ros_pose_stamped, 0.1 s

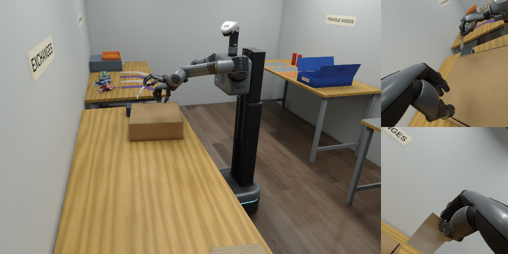R 625 -249 253, 81 -2 -59, 59 -3 81, 0, tips 17 43 122, 24 53 124, 6 53 124, -12 46 119. L 581 169 274, 12 -18 -98, -59 78 -22, 28, tips 17 -22 124, 25 -66 125, 6 -67 125, -14 -68 122. Base. Camera 899 1868 860, -26 -87 -41, -96 28 1
right_pose: {position: {x: 0.6247, y: -0.2494, z: 0.2527}, orientation: {x: 0.644, y: 0.615, z: 0.320, w: 0.323}}
right_gripper: {position: 0.0000}
right_thumb: {thumb_x: 0.0170, thumb_y: 0.0425, thumb_z: 0.1217}
right_index: {index_x: 0.0241, index_y: 0.0532, index_z: 0.1236}
right_middle: {middle_x: 0.0056, middle_y: 0.0533, middle_z: 0.1238}
right_ring: {ring_x: -0.0125, ring_y: 0.0458, ring_z: 0.1191}
left_pose: {position: {x: 0.5807, y: 0.1688, z: 0.2735}, orientation: {x: -0.318, y: 0.942, z: -0.105, w: 0.031}}
left_gripper: {position: 0.0285}
left_thumb: {thumb_x: 0.0170, thumb_y: -0.0217, thumb_z: 0.1239}
left_index: {index_x: 0.0253, index_y: -0.0664, index_z: 0.1249}
left_middle: {middle_x: 0.0056, middle_y: -0.0670, middle_z: 0.1249}
left_ring: {ring_x: -0.0144, ring_y: -0.0677, ring_z: 0.1215}
base: {forward: 0.0000, left: 0.0000, turn_left: 0.000}

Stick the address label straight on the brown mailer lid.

right_pose: {position: {x: 0.6217, y: -0.2279, z: 0.2597}, orientation: {x: 0.643, y: 0.611, z: 0.322, w: 0.331}}
right_thumb: {thumb_x: 0.0217, thumb_y: 0.0663, thumb_z: 0.1104}
right_index: {index_x: 0.0232, index_y: 0.0365, index_z: 0.1156}
right_middle: {middle_x: 0.0056, middle_y: 0.0413, middle_z: 0.1163}
right_ring: {ring_x: -0.0121, ring_y: 0.0459, ring_z: 0.1183}
left_pose: {position: {x: 0.5937, y: 0.1723, z: 0.2713}, orientation: {x: -0.260, y: 0.960, z: -0.098, w: 0.026}}
left_gripper: {position: 0.0194}
left_thumb: {thumb_x: 0.0170, thumb_y: -0.0291, thumb_z: 0.1239}
left_index: {index_x: 0.0246, index_y: -0.0651, index_z: 0.1248}
left_middle: {middle_x: 0.0056, middle_y: -0.0659, middle_z: 0.1248}
left_ring: {ring_x: -0.0144, ring_y: -0.0627, ring_z: 0.1205}
